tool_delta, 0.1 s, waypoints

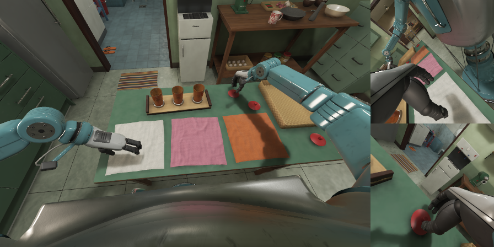R 293 511 541, 0 100 0, -21 0 98, 32, tips 15 23 125, 21 70 125, 4 70 125. L -222 443 141, 0 100 1, -100 0 -10, 75, tips 15 -1 124, 21 -91 125, 4 -91 125. Base. Camera 1346, 0 86 51, 100 0 0

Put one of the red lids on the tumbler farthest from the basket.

R500500509500500500499t500501500i500500500m500500500 L500500500500500499501t500500500i500501500m500500500 B500500500
